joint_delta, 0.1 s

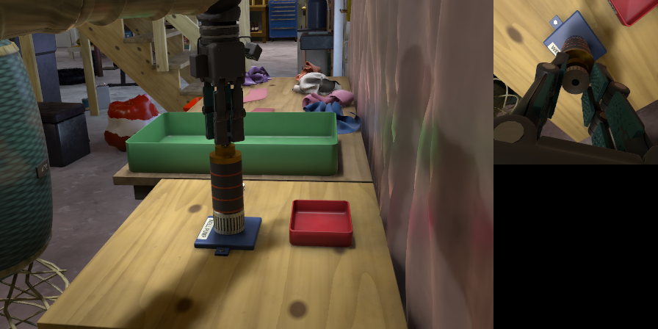R joints 131 51 69 117 -62 -90 -143, 605 -195 199, 0 0 -100, 42 -91 0, 28. Torso joints 405. Base. Camera 645 -1019 418, 0 95 -33, 100 -1 -4

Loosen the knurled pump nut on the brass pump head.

R480505528498493484266472
